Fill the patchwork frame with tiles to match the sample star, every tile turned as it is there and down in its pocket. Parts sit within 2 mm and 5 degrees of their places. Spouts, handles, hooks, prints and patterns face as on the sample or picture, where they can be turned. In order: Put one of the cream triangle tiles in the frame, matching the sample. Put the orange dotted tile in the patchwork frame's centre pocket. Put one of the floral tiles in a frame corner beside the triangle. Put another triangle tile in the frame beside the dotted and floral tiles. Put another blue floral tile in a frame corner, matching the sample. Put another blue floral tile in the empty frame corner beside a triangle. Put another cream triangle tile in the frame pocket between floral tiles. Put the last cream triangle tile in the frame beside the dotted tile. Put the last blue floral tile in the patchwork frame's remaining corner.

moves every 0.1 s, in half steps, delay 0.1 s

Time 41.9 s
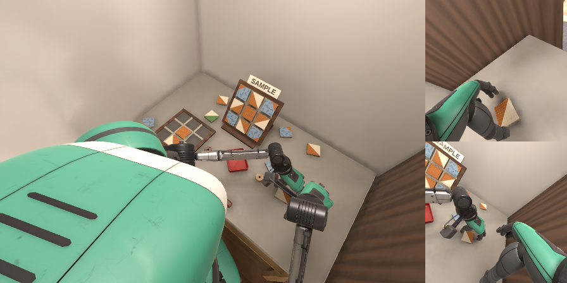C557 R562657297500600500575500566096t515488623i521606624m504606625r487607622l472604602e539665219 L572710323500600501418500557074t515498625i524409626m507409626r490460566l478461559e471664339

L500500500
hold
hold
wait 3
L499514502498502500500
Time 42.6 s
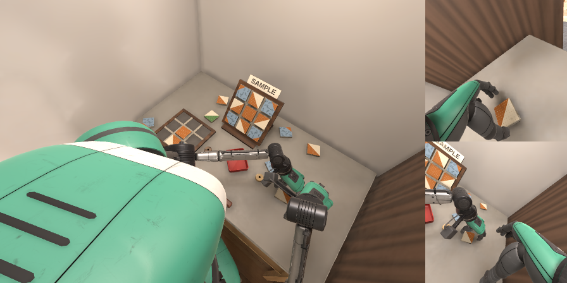C557 R562657297500600500575500566096t515488623i521606624m504606625r487607622l472604602e539665219 L572711323501600501418500557074t515498625i524409626m507409626r490460566l478461559e471664339

L497528505496502499500t500498500i499502500m500503500
L497534503t500492500i499508500m500508500
L499532502498502499500t500499500i499500500m500501500
L500524500t500488500i500505500m500505499r500500499l501500499
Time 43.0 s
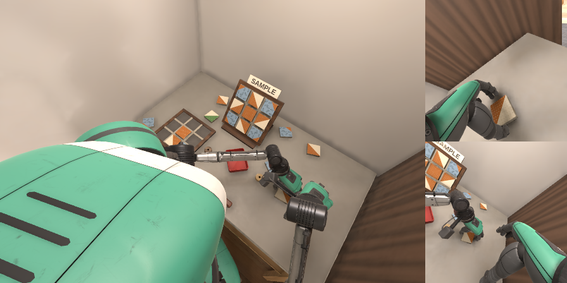C557 R562657297500600500575500566096t515488623i521606624m504606625r487607622l472604602e539665219 L572717324501600498418502558065t515494625i523414626m506414626r490460566l478461559e470665338

L500514500t500499500i500502500m500503500r500500501l501500500
L500506498t500497500i500504500m500505500r500500501
Lt500498500i500501500m500501500l500500501
Lt501479497i500510499m500509498r500500498l500500499
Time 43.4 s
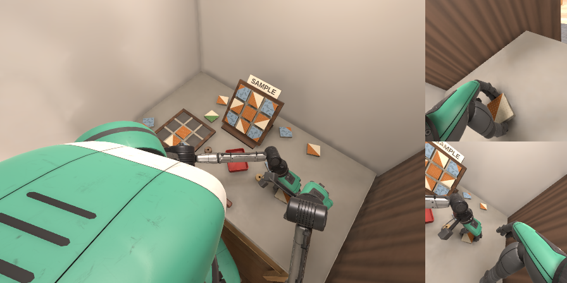C557 R562657297500600500575500566096t515488623i521606624m504606625r487607622l472604602e539665219 L572719324501600498419502558058t515490625i523416626m506417625r490460566l479461559e471665338

Lt503462491i499518498m499518496r500500497l500500497
Lt503458488i498521497m499521495r500500497
Lt502467492i499517498m499516496r500500497l501499497
L500496500t502476495i499512499m500512498r500500497
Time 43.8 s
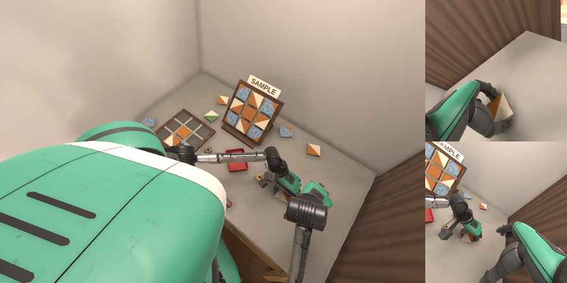C557 R562657297500600500575500566096t515488623i521606624m504606625r487607622l472604602e539665219 L572719324501600498419502558053t515486625i523418625m506418625r490460563l479461556e471665338

L498486500t501485498i500507500m500507499r500500497l501499498
L495470505500498500500t500492499i500504500m500504500r500500497l500500498
L483452516500492502500t500495500i500502500m500503500l500500498
L467442533500484502500t500497500i500502500m500502500r500499497l500500498
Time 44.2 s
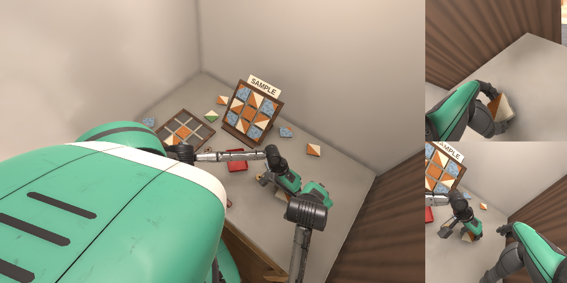C557 R562657297500600500575500566096t515488623i521606624m504606625r487607622l472604602e539665219 L571713325501600498417502556055t515487625i523417626m506417625r490460559l479460553e469665340

L446452555500474502500t500498500i500501500r500499498l500499499
L431468571499466502500t500493499i500503500m500504499r500498499e420508520
L423484579499462502500t501488499i500506500m500506499
L421494581499460502500t501482497i499508499m500509498r500499499
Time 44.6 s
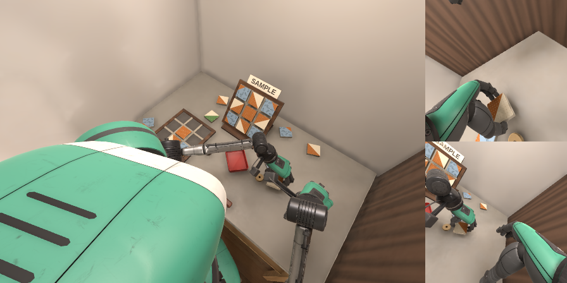C557 R562657297500600500575500566096t515488623i521606624m504606625r487607622l472604602e539665219 L557706339500600498407501536055t515487624i524417626m506418625r490458558l479459552e453666345

L421500581499460502500t501484498m500508498r499499499l500499499
L420502578499462504500t501483498i499509499m500510498
L417502574499462504500t501486499i500508500m500508499r500499499
L413500573501460504500t500488499i500506500m500507499
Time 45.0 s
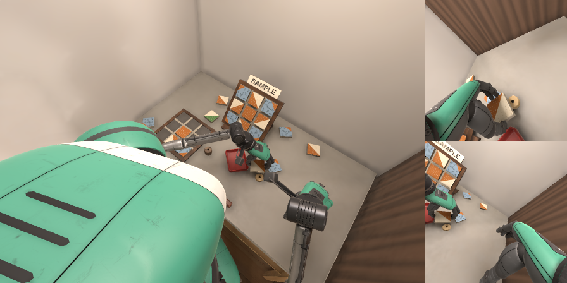C557 R562657297500600500575500566096t515488623i521606624m504606625r487607622l472604602e538665219 L540706355499600498400499508054t515487624i523418625m506418625r490457557l478458551e435664347

L410500568500460502500t500490499i500505500m500505500e419488487
L409500564500462502500t500491499e421486481
L406502561499462504500e424484476
L403500559499462504500t501491499i500504499
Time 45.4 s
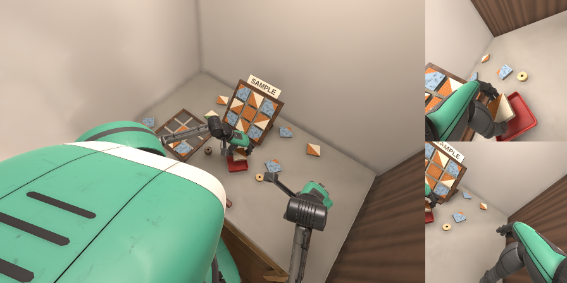C557 R562657297500600500575500566096t515488623i521606624m504606625r487607622l472604602e539665219 L521705369498600497402498479055t515488624i524418626m507418626r490457556l478458551e418661343

L400500554501460504500
L397500550501460504500
L396502547501462504500
L396502545501462504500
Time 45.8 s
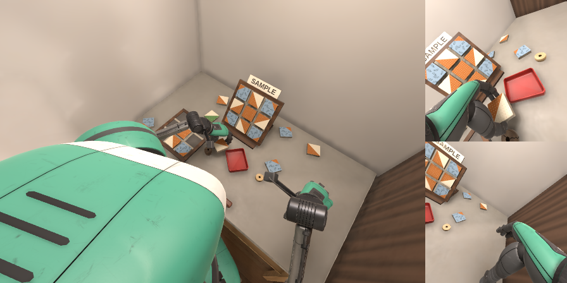C557 R562657297500600500575500566096t515488623i521606624m504606625r487607622l472604602e539665219 L500705380497600497412496453055t515488624i524418625m507418626r490457556l478458551e403657334

L396506545501462504500t500492499i499504500
L398508544501464504500m500504499
L411518539501468504500r500500501l500501501
L427526531501474504500
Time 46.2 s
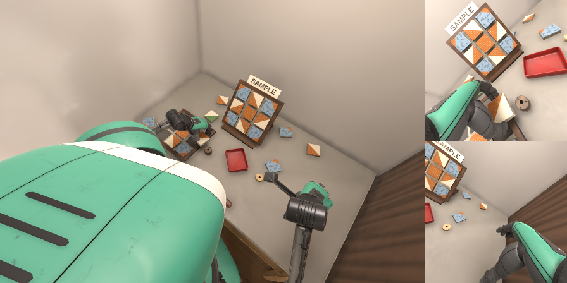C557 R562657297500600500575500566096t515488623i521606624m504606625r487607622l472604602e539665219 L479707389496600497427495432055t515488624i523418625m507418625r490457557l478458551e395655323

L455530519500482502500
L479526507t501491500m500505499l501500500
L494516501r500500499
L500506500500500502500t501490500l500499499
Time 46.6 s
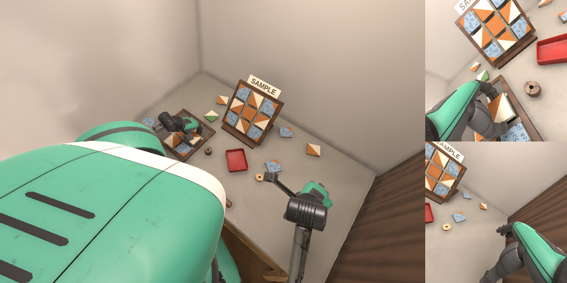C557 R562657297500600500575500566096t515488623i521606624m504606625r487607622l472604602e539665219 L472712391496600497433495426055t515488624i523418625m507419625r490457557l479459552e395655320

hold
Lt500489499i500505500m500505499
Lt500488499m500506499
hold
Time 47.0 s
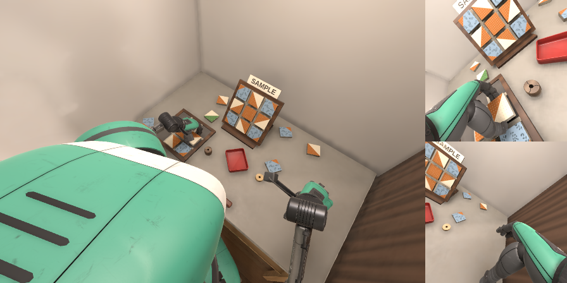C557 R562657297500600500575500566096t515488623i521606624m504606625r487607622l472604602e539665219 L472712391495600497433495426055t515488625i524418625m507418625r490457556l478458551e395655320

hold
Lt500489499r499500499
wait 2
L497506503t500490499m500505499
L495514505501500498500
L497516505
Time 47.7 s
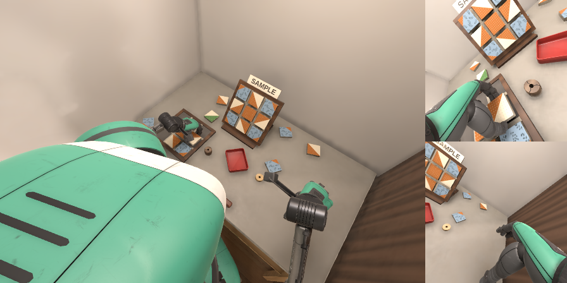C557 R562657297500600500575500566096t515488623i521606624m504606625r487607622l472604602e539665219 L472713392496600498433495426055t515488625i524418625m507418625r489457556l478458551e395655320

L500514502
L500512500
L500508500
L500504500
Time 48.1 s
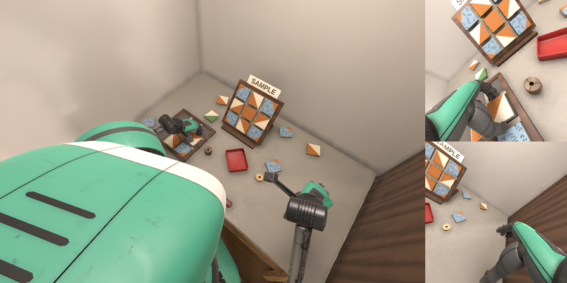C557 R562657297500600500575500566096t515488623i521606624m504606625r487607622l472604602e539665219 L472716392496600498433496426055t515488624i524418625m507419625r489457556l478458551e396656319

hold
hold
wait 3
L497494503491500496500
L497488503485500491500
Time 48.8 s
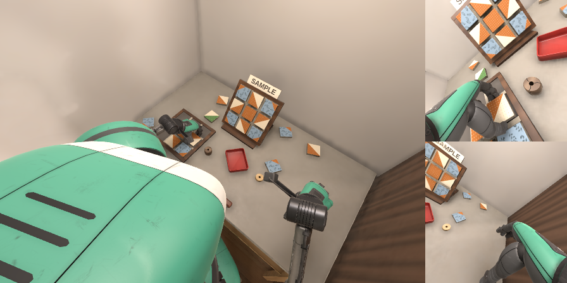C557 R562657297500600500575500566096t515488623i521606624m504606625r487607622l472604602e539665219 L472716392496600497433496426055t515488624i524418625m507419625r489457556l478458551e395655320

L500488500488500493500
L503496495
L503500495
L501504498
